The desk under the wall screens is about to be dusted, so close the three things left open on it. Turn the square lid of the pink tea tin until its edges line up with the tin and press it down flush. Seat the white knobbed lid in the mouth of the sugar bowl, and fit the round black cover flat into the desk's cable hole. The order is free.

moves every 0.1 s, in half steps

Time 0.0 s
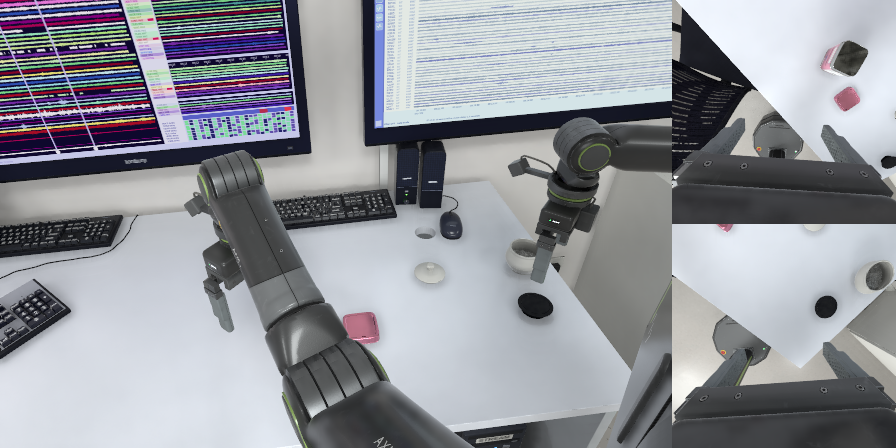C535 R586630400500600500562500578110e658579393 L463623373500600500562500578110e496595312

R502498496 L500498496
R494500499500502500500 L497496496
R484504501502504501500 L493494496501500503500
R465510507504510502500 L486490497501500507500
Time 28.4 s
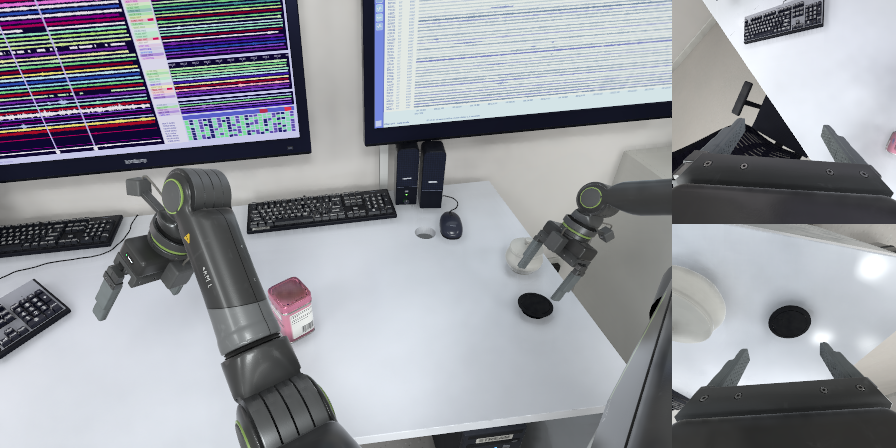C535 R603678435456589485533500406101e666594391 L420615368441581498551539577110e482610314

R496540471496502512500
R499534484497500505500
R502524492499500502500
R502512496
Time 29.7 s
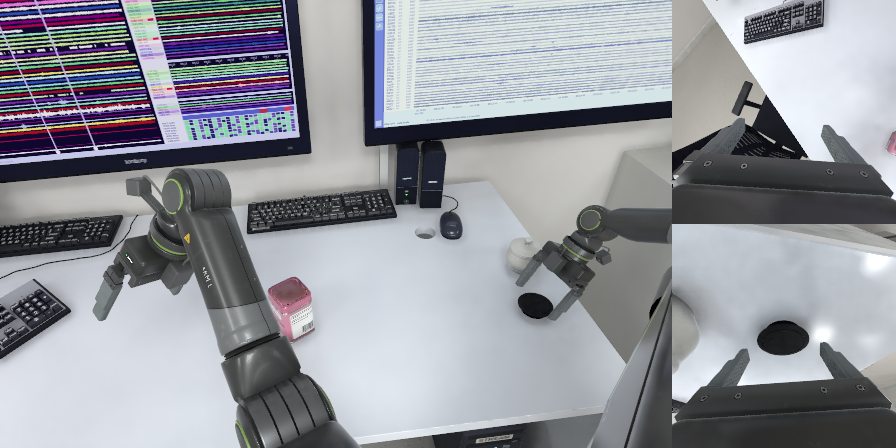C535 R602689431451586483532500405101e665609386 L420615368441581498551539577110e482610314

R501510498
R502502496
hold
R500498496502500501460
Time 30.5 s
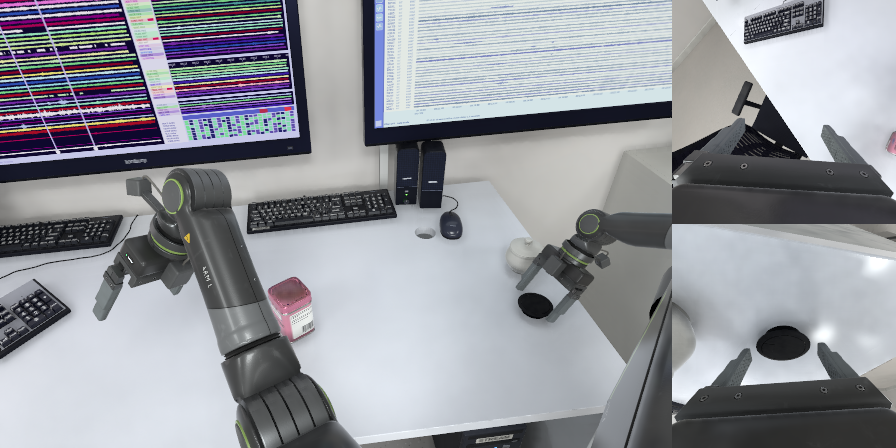C535 R602691431451586484532500405087e665610385 L420615368441581498551539577110e482610314

R499496497500500500460
R499496497500500500460
R501498498500500500490
R502498496500500500490
R502498496500500500490
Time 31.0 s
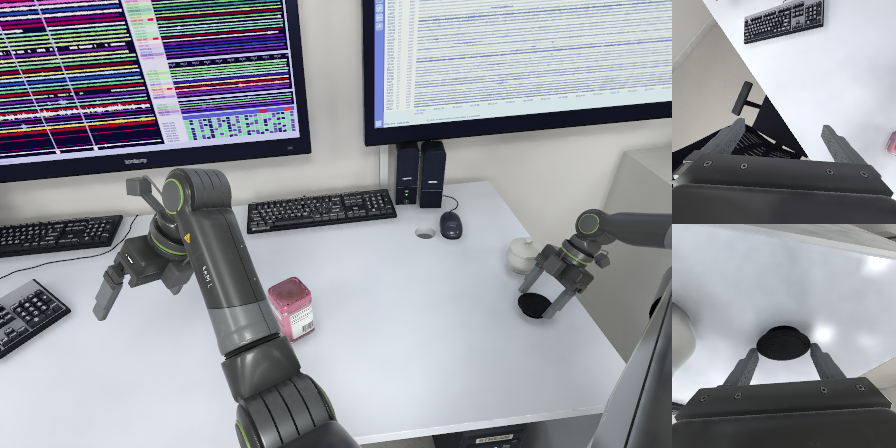C535 R602691431451586483532500405074e665610385 L420615368441581498551539577110e482610314

hold
hold
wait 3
R501484498 L500494500
R500470500 L500488504497500501500
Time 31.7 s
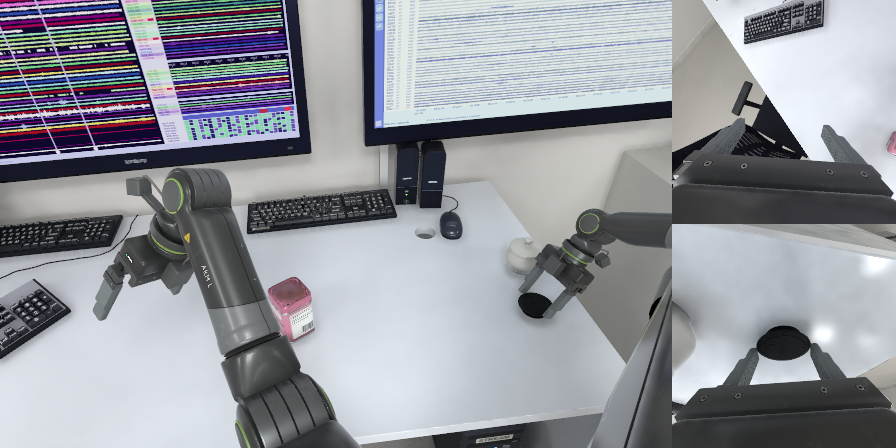C535 R602690431451586483532500405074e665609385 L420614368441581498551539577110e481610314

R495448511502508501500 L502480510495502502500
R487428522502516501500 L503472517493502501500
R477418538500524500500 L505460522490502502500
R467422553500530500500 L505448527487504503500
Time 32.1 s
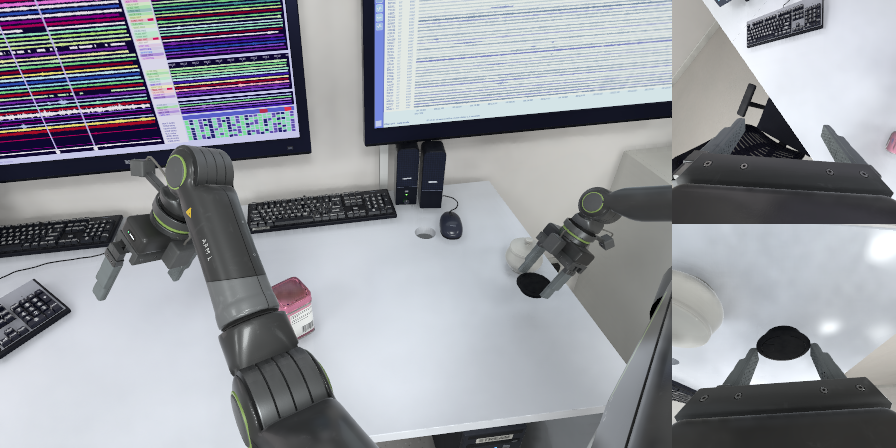C535 R600677437450586489521500402074e667594391 L421608372440580494551544574110e481601318

R458444571500532500500 L507442526486504502500
R454468584502532501500 L509438522485502504500
R450488592502530501500 L512436517485502504500
R449500591502530501500 L515438510487502505500
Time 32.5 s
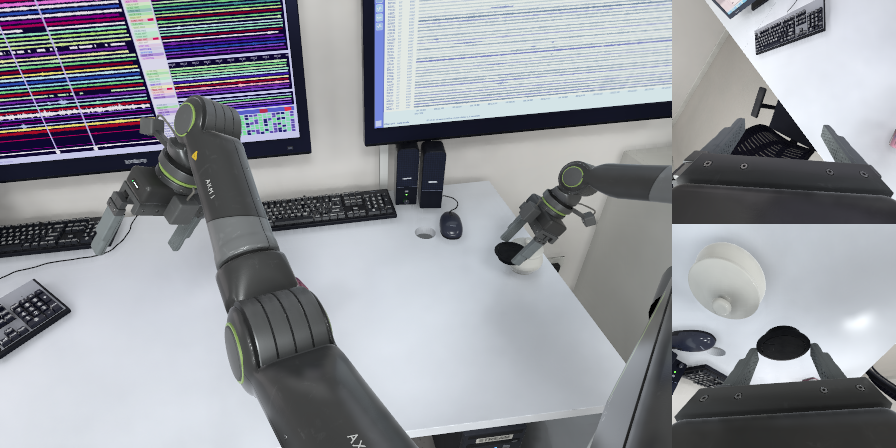C535 R590669455449586501498500400074e659599397 L422596378438577486551554567110e482583324

R453510582502528501500 L514448503489500504500
R461518570501526498500 L510460498490500502500
R473516547501518498500 L507472495495500502500
R483512525503510499500 L505482494497500501500
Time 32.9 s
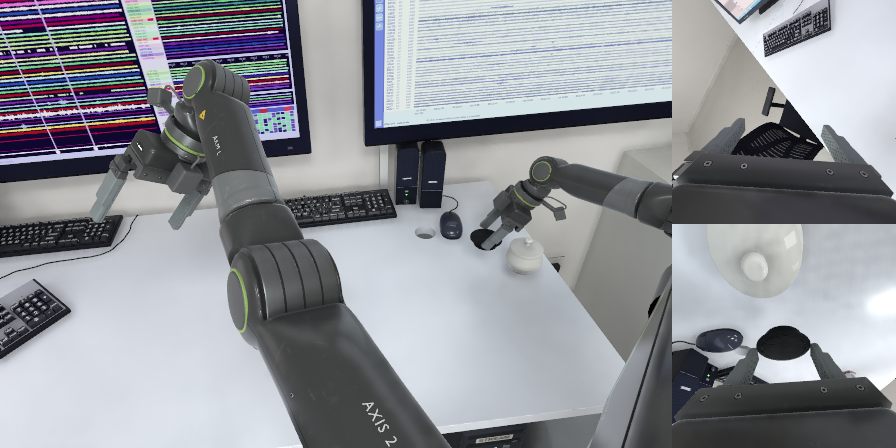C535 R581672471450586510479500402074e645613402 L424587380436575480550560563110e485572326

R493506510
R500500500500502500500 L504494491
hold
hold
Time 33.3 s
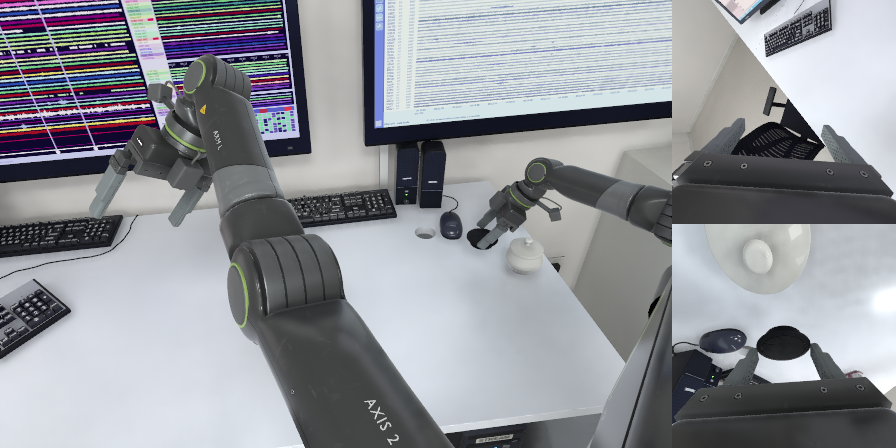C535 R580673472450586512477500403074e643614402 L425586379436574480550560562110e485570326

hold
hold
hold
L504500491
hold
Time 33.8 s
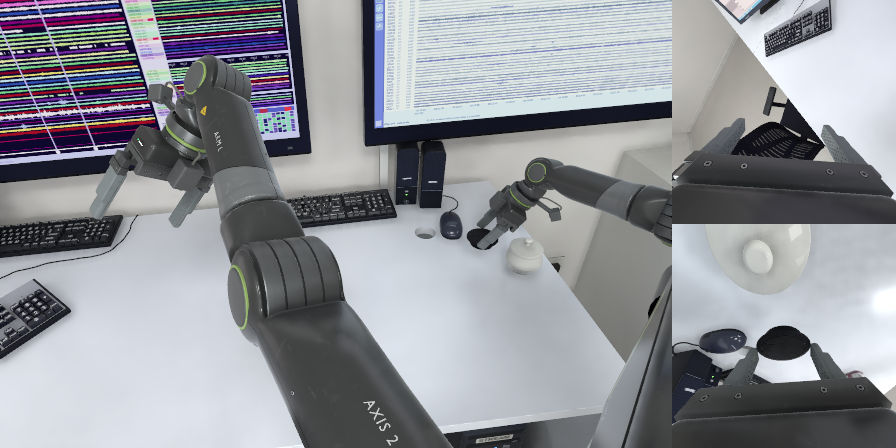C535 R580673472450586512477500403074e643614402 L425586379436574480550560562110e485571326

hold
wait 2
R501496498 L502502492
Re494508504 L502506492e504496502
Re497510505 L501512494e504500502
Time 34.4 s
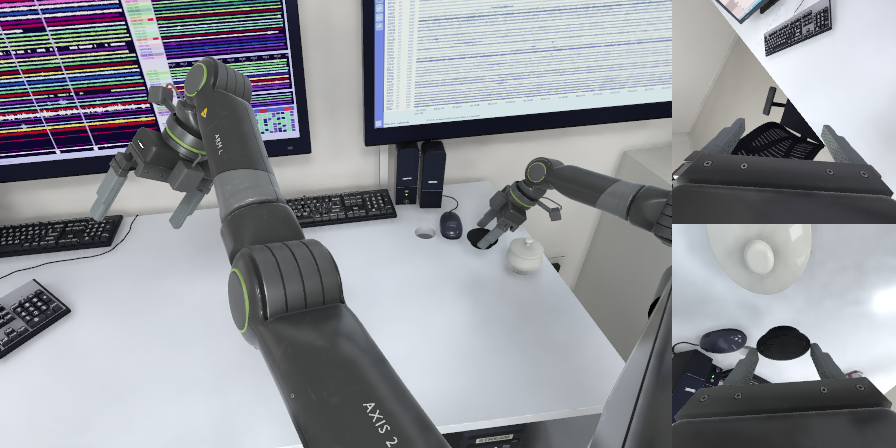C535 R580673473450586512477500403074e643615402 L425586379436574480550560562110e485572326

Re500510504 L501516494e504504502
Re500510504 L502518492e504508502
Re500512504 L504522493e504514502
Re502514505 L504526493e504518502
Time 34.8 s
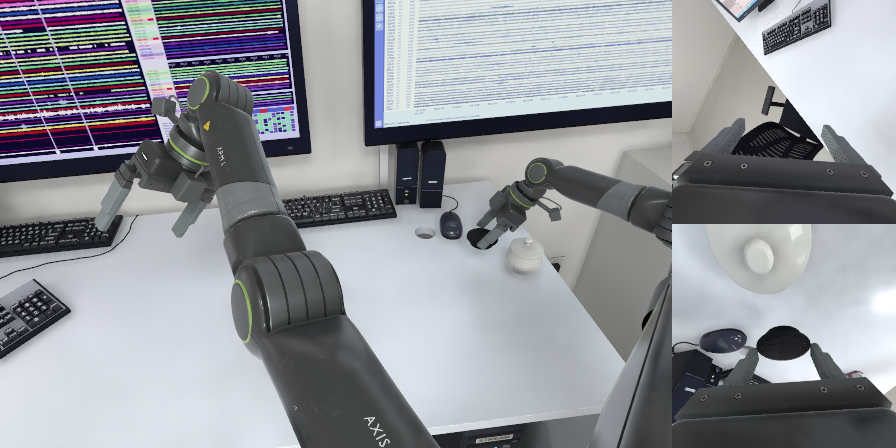C535 R580673473450586512477500403074e645616403 L425591379437574479550560562110e485576326

Re504514506 L502528492e504520502
Re503514508 L502530492e504522502
Re503514508 L502534492e504524502
Re503516508 L504538493e504528502
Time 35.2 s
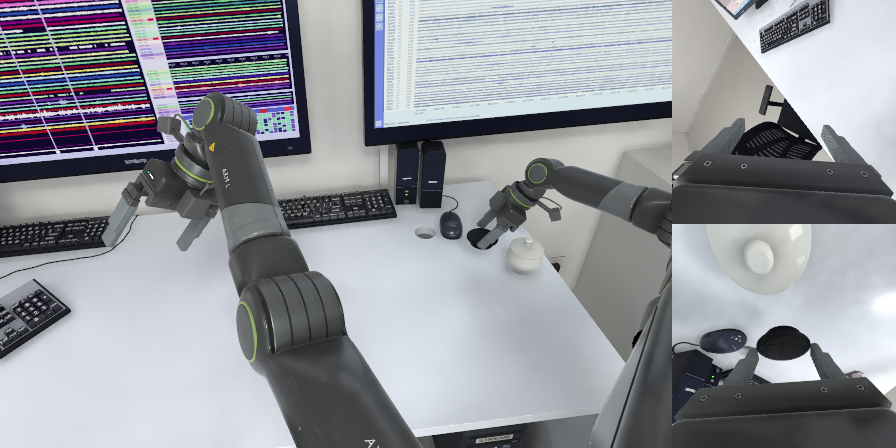C535 R580673473450586512477500403074e647618404 L425598379437574479550560562110e485584326

Re503516508 L503540495e504530502
Re503514508 L501540494e504532502
Re501516507 L502542492e504534502
Re501516507 L502542492e504534502
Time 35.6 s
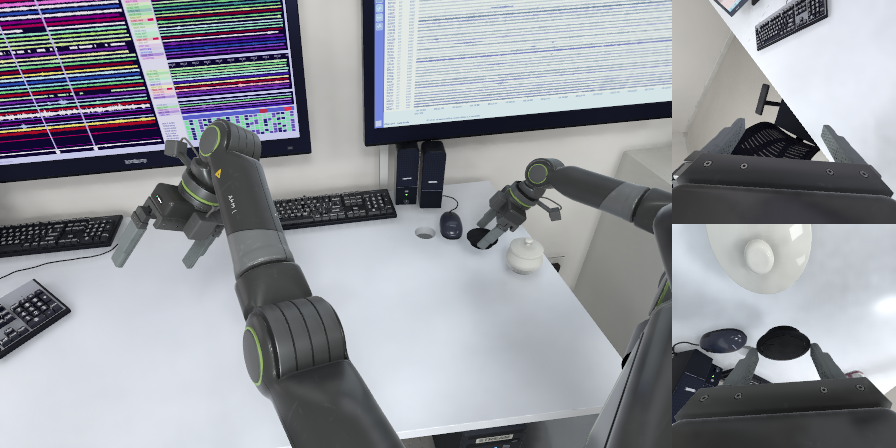C535 R580673473450586512477500403074e649620405 L425608379436574480550560562110e485593326

Re501514507 L503544495e504534502
R502496496e500514504 L503540495e504532502
Re500514504 L502534492e504526502
Re499516506 L502534492e504526502
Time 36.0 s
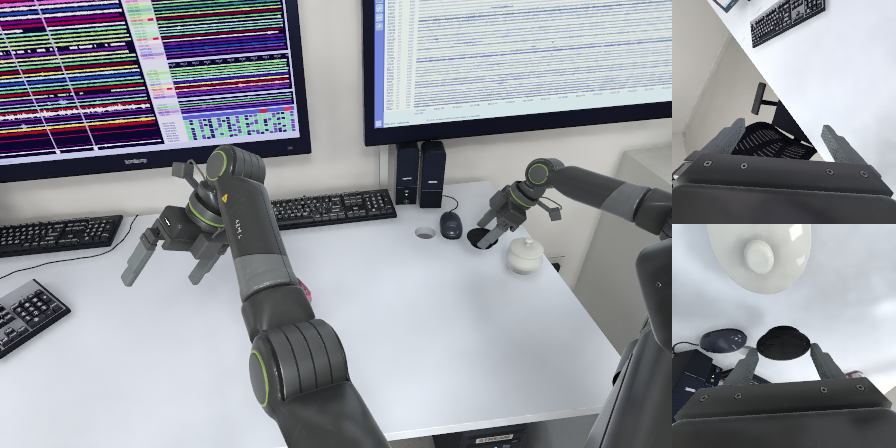C535 R580673473450586512477500403074e651621406 L425617379436574480550560562110e485602326

Re499518506 L501536494e504528502
Re499518506 L501538494e504530502
Re500518504 L501538494e504530502
Re498518504 L504538493e504530502
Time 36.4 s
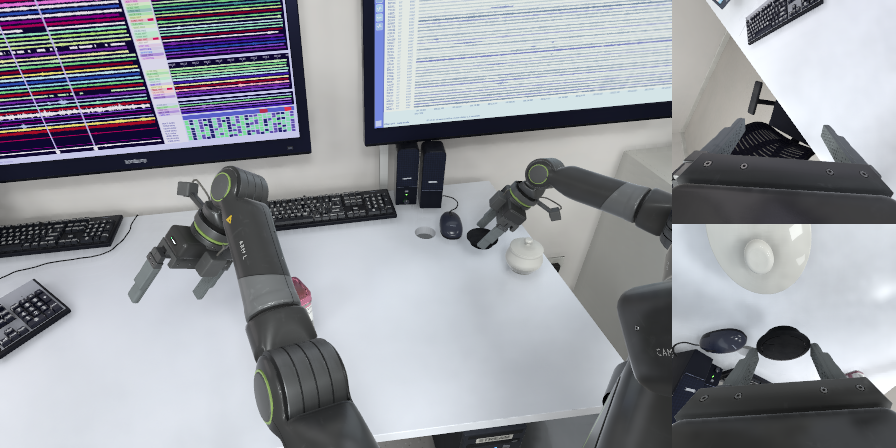C535 R580673473450586512477500403074e651622407 L425625379436574479550560562110e485610326

Re498518504 L504534493e504528502
Re496518503 L501532494e504524502
R502498496e496520503 L501528494e504522502
Re496520503 L503526495e506516501
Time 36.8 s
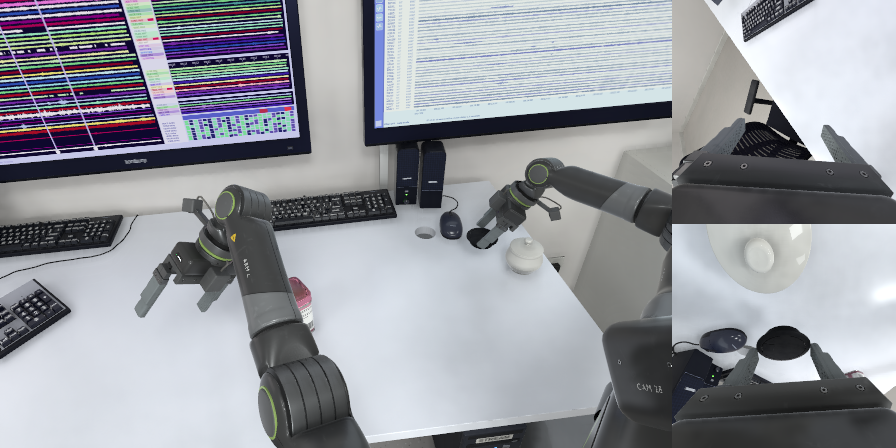C535 R580673473450586512477500403074e652623407 L425633379436574479550560562110e485618326

L503522495
Re498516504 L501518494e504510500
R503498495 L501516494
Re498518504 L504514493e504506500
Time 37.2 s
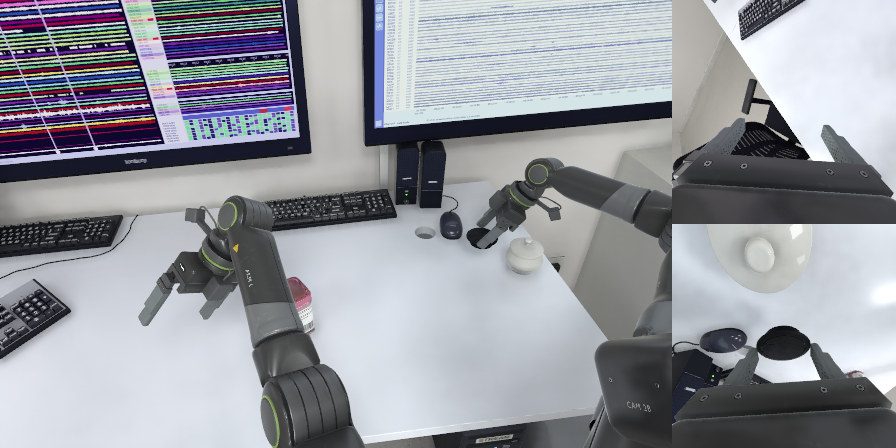C535 R580673473450586512477500403074e652624407 L425637379436574480550560562110e485622326

L503508495
hold
hold
hold
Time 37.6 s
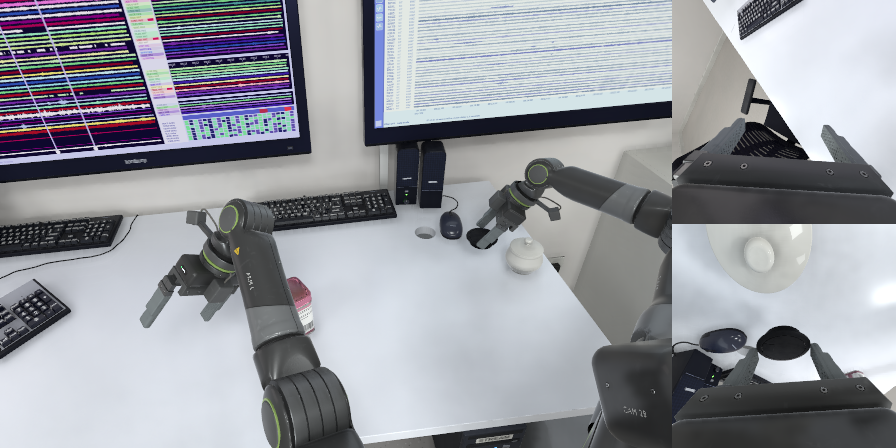C535 R580673473450586512477500403074e652624407 L425638379436574480550560562110e485623326

hold
R498500504502504501500
R492500516502508501500
R483504534500514500500
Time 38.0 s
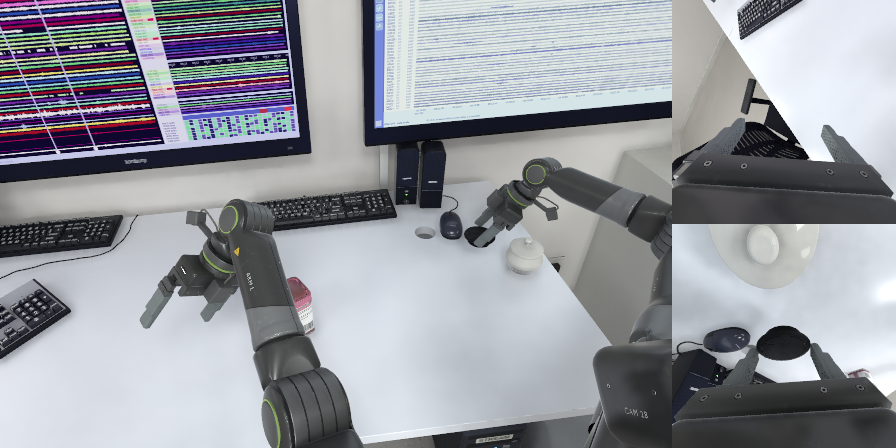C535 R579673475450586514475501403074e650628408 L425638379436574480550560562110e485623326

R473510551500522500500
R463512566502528501500
R459512574502532501500
R461512570500530500500
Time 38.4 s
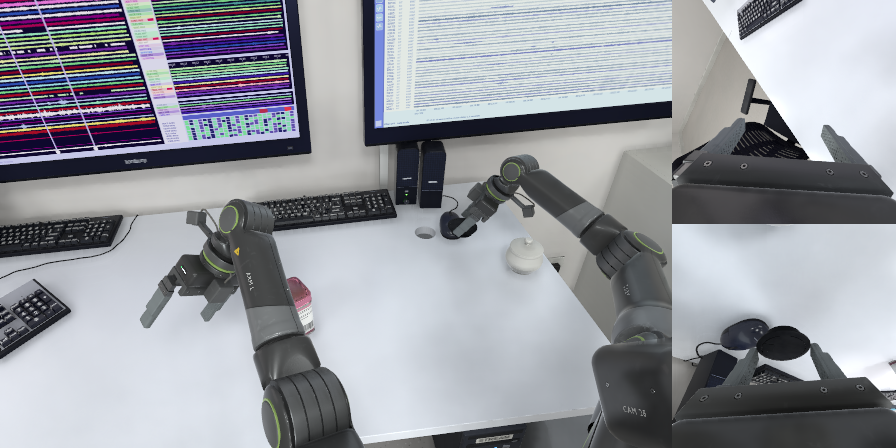C535 R572676489453585522456500410074e635646415 L425638379436574480550560562110e485623326

R468510560501526498500
R478506540503518499500
R489502523503510499500
R497500510
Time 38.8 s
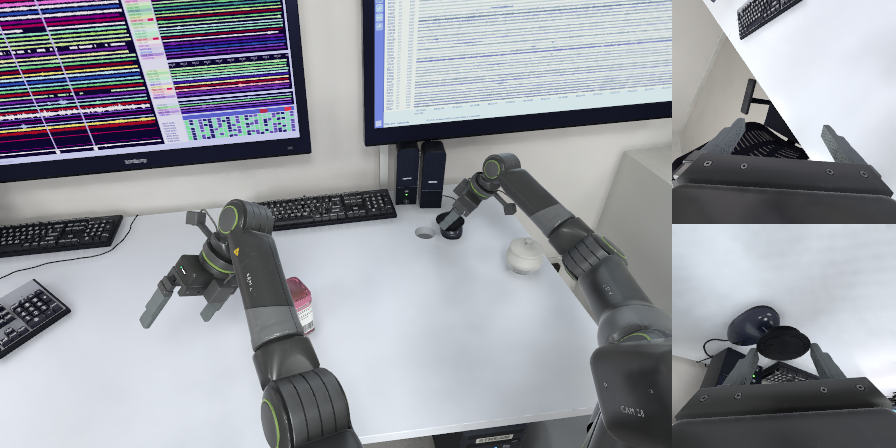C535 R566678499457586529444500417074e620650419 L425638379436574480550560562110e485623326

R500498500502502501500
hold
R502496496
hold
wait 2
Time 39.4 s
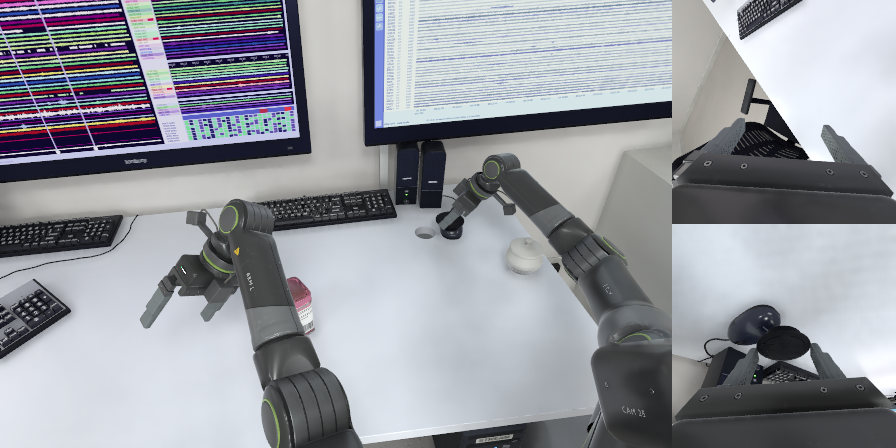C535 R566678500457585529444500417074e620650419 L425638379436574480550560562110e485623326

R489498504
R478500514
R459504524
R448508533499502497500
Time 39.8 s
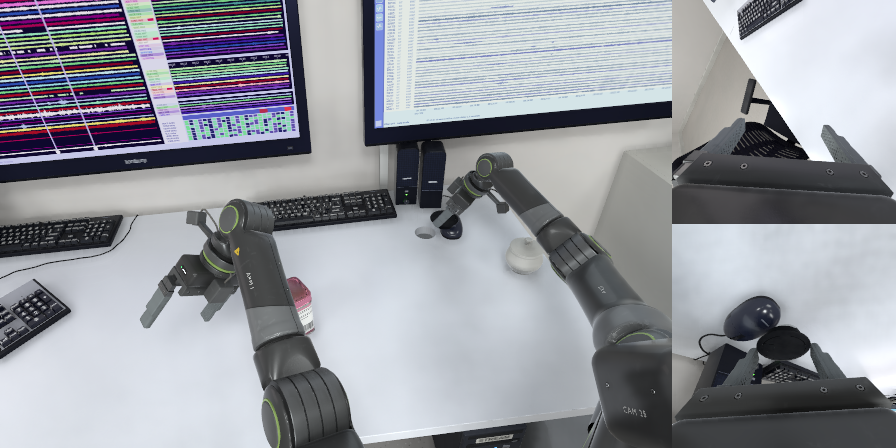C535 R561679504457585529444500417074e612650421 L425638379436574480550560562110e485623326

R447514530
R457518524
R477528511
R494536499
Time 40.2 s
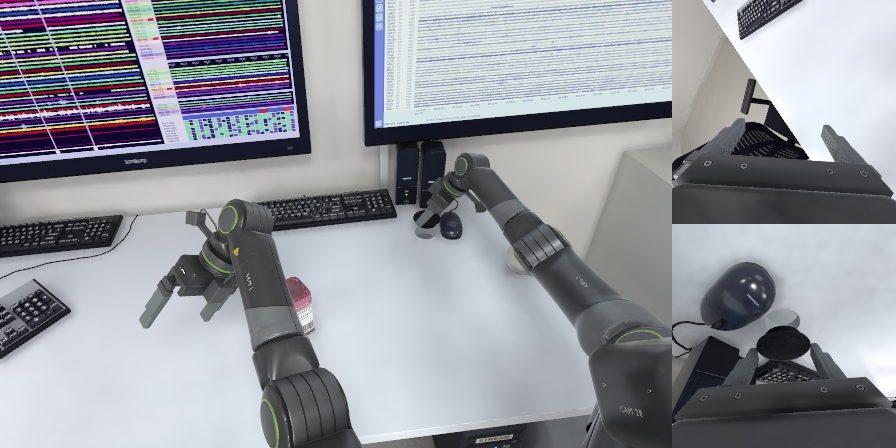C535 R552684509458586529443500418074e596646423 L425638379436574480550560562110e485623326

R503536495
R503528495
R501514494
hold
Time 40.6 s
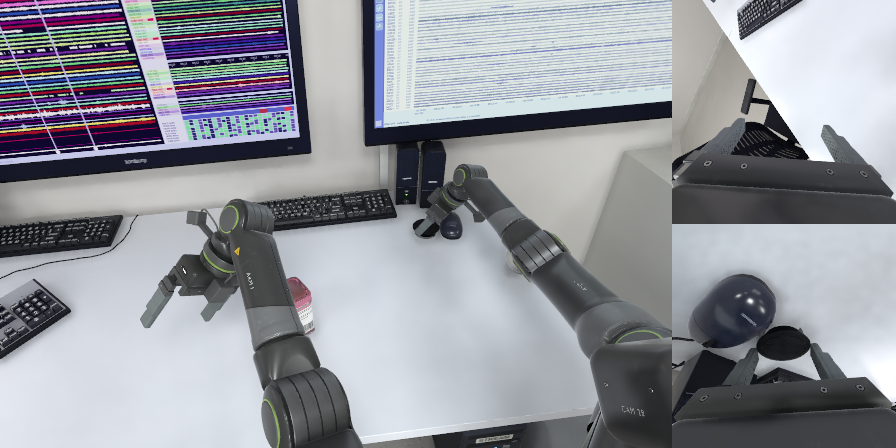C535 R552691510458586529443500418074e596649423 L425638379436574480550560562110e485623326

hold
hold
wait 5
R501498494
R501502494499498502500
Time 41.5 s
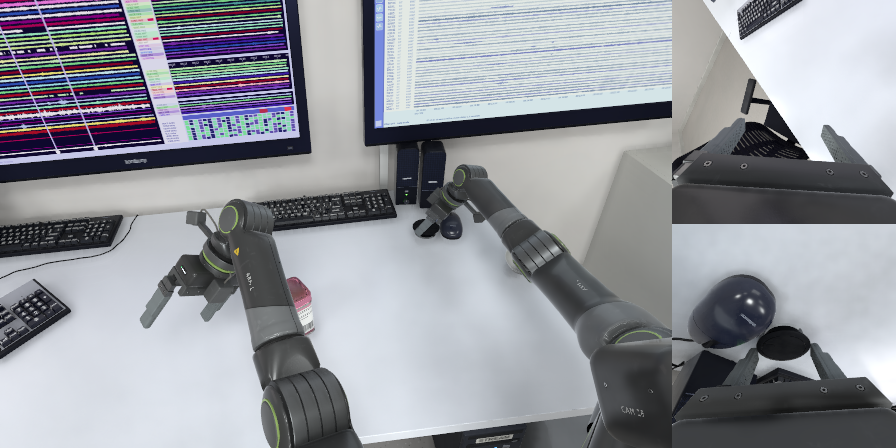C535 R552691509458586529443500418074e596649423 L425638379436574480550560562110e485623326

R499506493
R499508493
R501508494
R503508495502500501500
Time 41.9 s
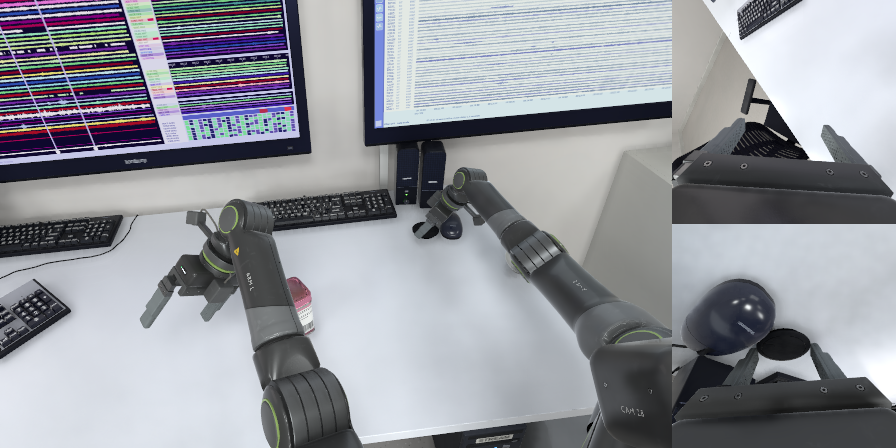C535 R552693509457586528444499417074e595649423 L425638379436574480550560562110e485623326

R501508494
R501508494
R501506494
hold
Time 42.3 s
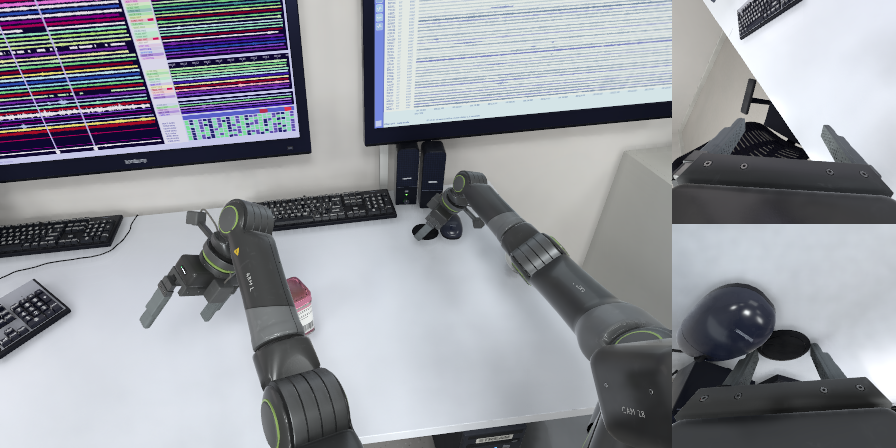C535 R552695509457585529444500417074e595650422 L425638379436574480550560562110e485623326

hold
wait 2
R501498494498500499514
R501496494498500499506
R501486494500500500500
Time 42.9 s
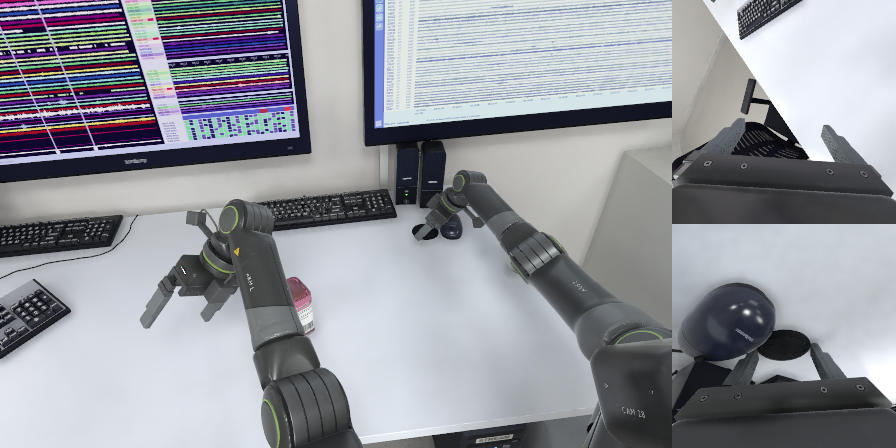C535 R552695509457586529444500417074e595650422 L425638379436574480550560562110e485623326

R501472494
R504452493
R502434492
R503418484
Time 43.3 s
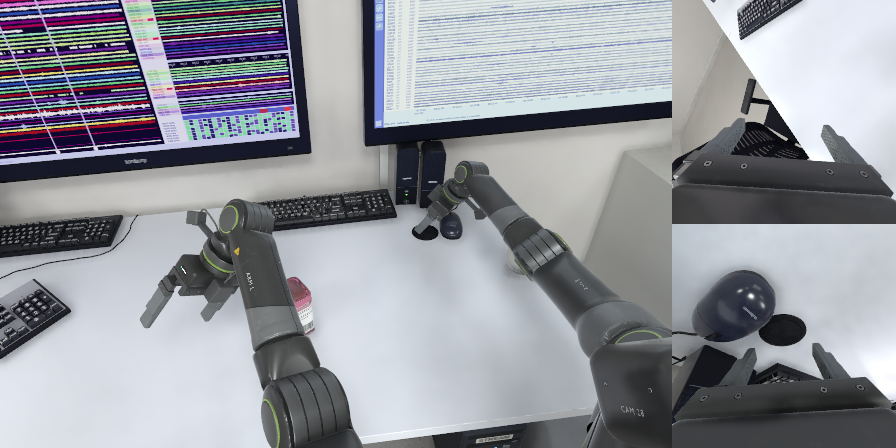C535 R552686509457586529444500417080e597648423 L425638379436574480550560562110e485623326

R506410474
R512412461
R515422447
R516436441
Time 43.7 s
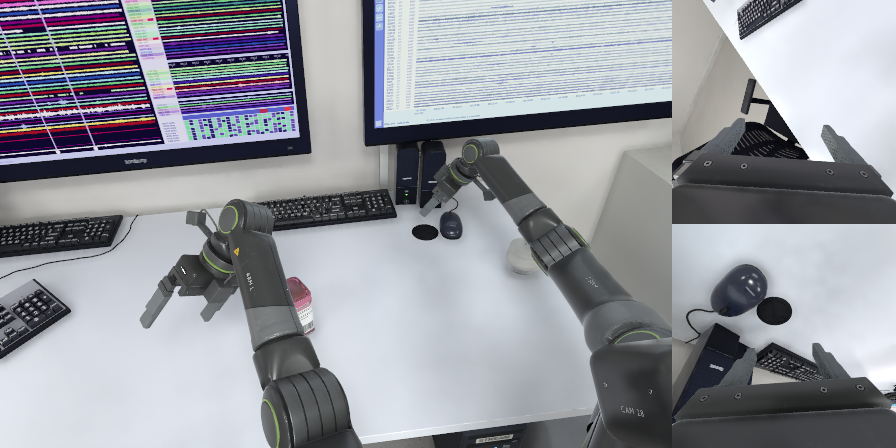C535 R554668502457586529444500417080e607646423 L425638379436574480550560562110e485623326

R515452443498502499500
R512468457
R507480472
R503490486
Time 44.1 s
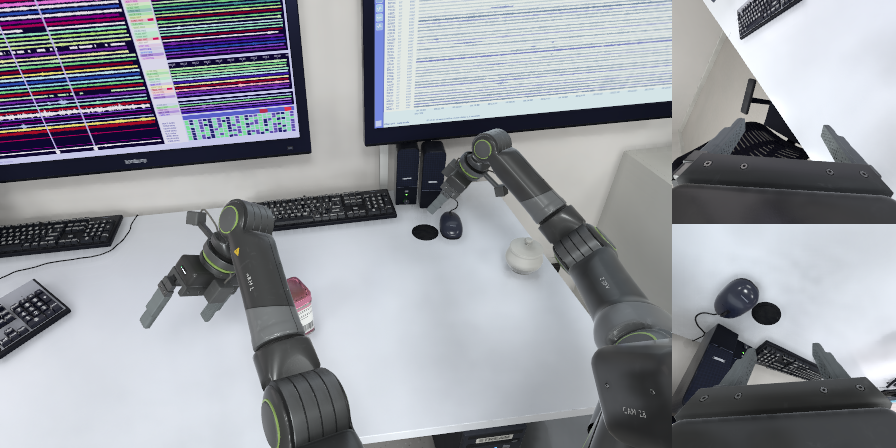C535 R556660493458586529443500418080e616645422 L425638379436574480550560562110e485623326

hold
hold
hold
hold
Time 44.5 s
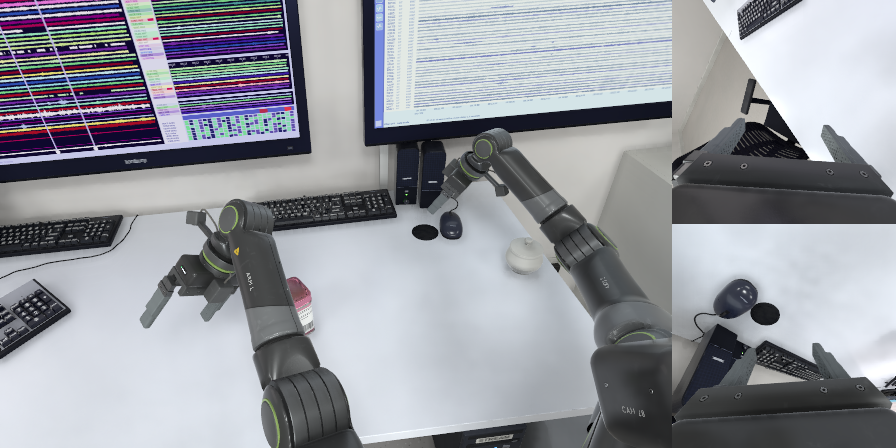C535 R556660492458586529443500418080e616645422 L425638379436574480550560562110e485623326

hold
hold
hold
hold
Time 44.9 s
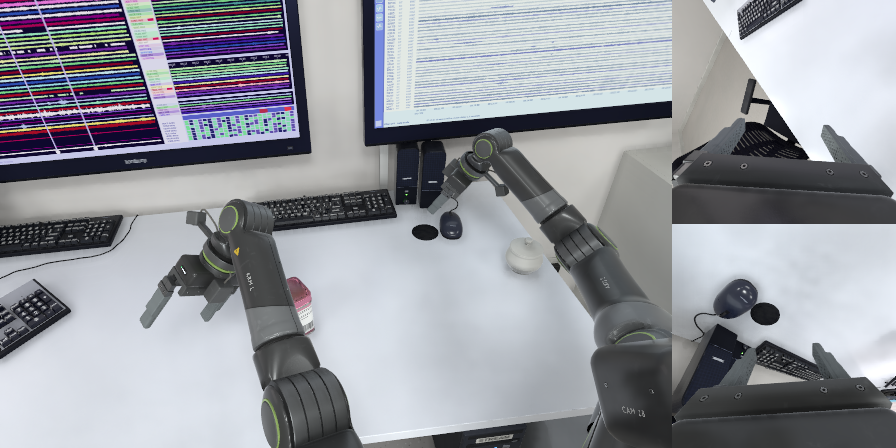C535 R556660492458586529443500418080e616645422 L425638379436574480550560562110e485623326

done
